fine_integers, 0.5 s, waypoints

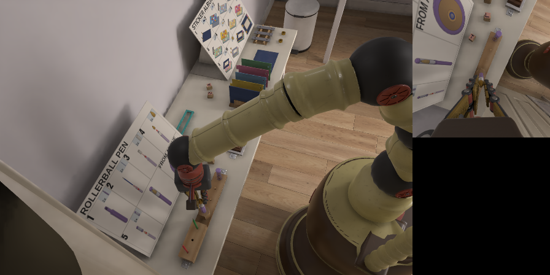R 473 324 140, 1 0 -100, -80 -60 -1, 12. Camera 180 545 997, 39 -40 -83, -82 -56 -11
47348,32425,14030,-28070,14005,-51,1190

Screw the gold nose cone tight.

47333,32535,14008,-17389,26056,-35,830
